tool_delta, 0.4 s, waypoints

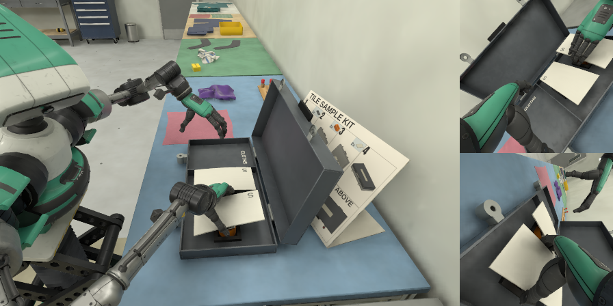R -14 573 509, 46 88 5, -10 -1 99, 96, tips 14 -13 122, 21 114 119, 4 107 125, -11 108 121, -28 104 103. L -92 478 781, 0 100 0, -96 0 27, 96, tips 15 25 116, 21 -119 116, 4 -119 118, -12 -120 114, -28 -116 93. Base. Camera 627, 0 58 81, 100 0 0

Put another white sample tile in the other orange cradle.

R505500511500501500500t501498499i500502499m500502499r500501499l500501499 L499499501500500500500t500501499i500500500m500500500r500500500l500499499 B500500500
